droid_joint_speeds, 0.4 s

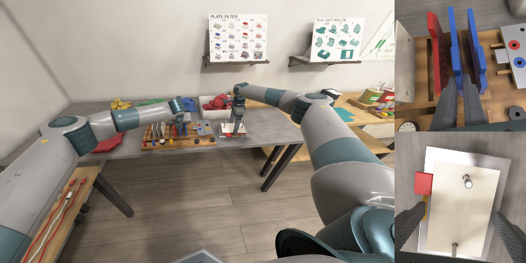R joints 86 47 -96 62 -88 81 -56, 720 -479 50, 0 0 -100, 94 -33 0, 114. L joints 86 2 -95 77 -126 69 -109, 768 -124 104, 56 -12 -82, -21 -98 0, 10. Torso joints 678. Base. Head -18 41. Camera 138 -30 611, 72 -24 -66, -31 -95 0

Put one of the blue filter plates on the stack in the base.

[0.24, -0.02, 0.08, 0.00, 0.10, 0.29, 0.19, 0.11, 0.26, 0.14, 0.12, 0.50, 0.17, 0.32, 0.21, 1.00, 0.000, 0.000, 0.000, 0.000, 0.00, 0.00]
